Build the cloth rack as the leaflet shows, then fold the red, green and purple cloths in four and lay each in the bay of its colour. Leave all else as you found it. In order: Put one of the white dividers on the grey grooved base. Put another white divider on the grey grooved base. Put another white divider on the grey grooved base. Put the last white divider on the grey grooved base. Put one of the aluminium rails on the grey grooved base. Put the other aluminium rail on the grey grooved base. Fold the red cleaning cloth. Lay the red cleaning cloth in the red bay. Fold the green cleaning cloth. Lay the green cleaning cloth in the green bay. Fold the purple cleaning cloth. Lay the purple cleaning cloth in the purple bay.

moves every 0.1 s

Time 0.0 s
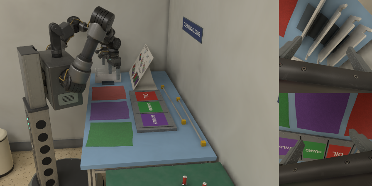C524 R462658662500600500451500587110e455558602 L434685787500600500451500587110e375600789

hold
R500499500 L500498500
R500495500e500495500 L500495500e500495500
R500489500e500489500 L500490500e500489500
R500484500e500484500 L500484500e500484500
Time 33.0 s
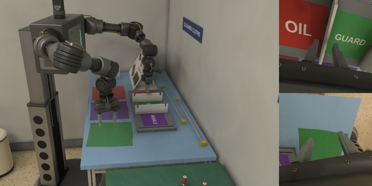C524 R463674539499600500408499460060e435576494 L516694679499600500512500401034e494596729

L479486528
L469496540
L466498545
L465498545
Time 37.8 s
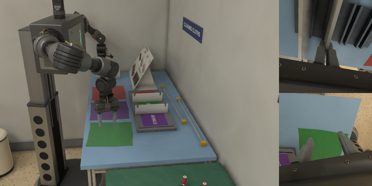C524 R463674539500600500408499460060e435576494 L424703796499600500511501401006e380591797

L500498500
L500487500
L500475499
L500469499
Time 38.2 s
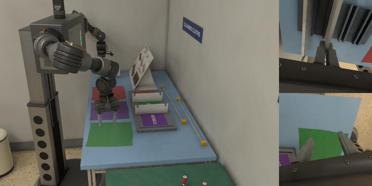C524 R463674539499600500408499460060e435576494 L424696796499600500511500401006e378589796

L502470496
L512480481500502500500e502497501
L523492463500505500500e518504506
L530498454500506499500
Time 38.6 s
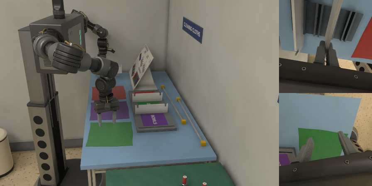C524 R463674539500600500408500460060e435576494 L430689786500600501507501400006e379587797

L530498452499506499500
L530497451499507499500
L530497451499507500500
L529498451500506500500
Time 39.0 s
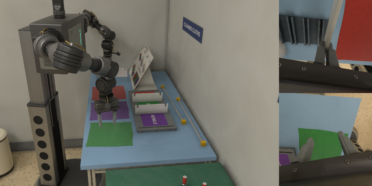C524 R463674539500600500408499460060e435576494 L442689766500600500498500400006e399588800

L529498452500506499500
L530497452499507499500
L530497453499507499500
L530498453500506500500
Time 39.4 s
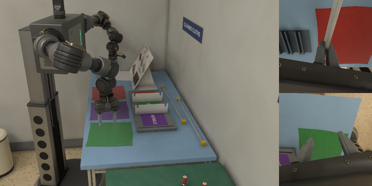C524 R463674539500600500408499460060e435576494 L454688746501600500489500401006e427590796

L531498453500505500500e576501471
L534499456500504499500
L539501460
L543504466500498499500
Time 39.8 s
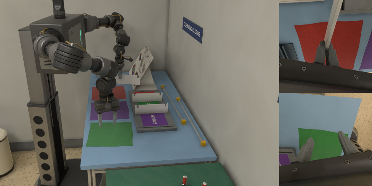C524 R463674539499600500408499460060e435576494 L469688728502600500484501401006e456590783

L547506472499494499500
L551509480499490499500e531501474
L553511488500487499500e527502474
L554512495500485499500e522503477
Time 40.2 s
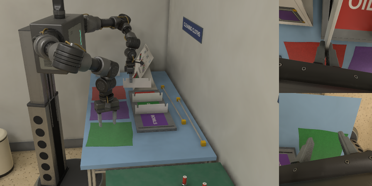C524 R463674539500600500408499460060e435576494 L490692720502600500500500400006e471591771

L550512499500485499500
L532508501500490499500
hold
hold
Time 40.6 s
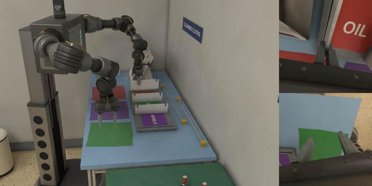C524 R464674539499600500408499460060e435576494 L501695720502600501512500401006e476593765

hold
hold
hold
L500502500
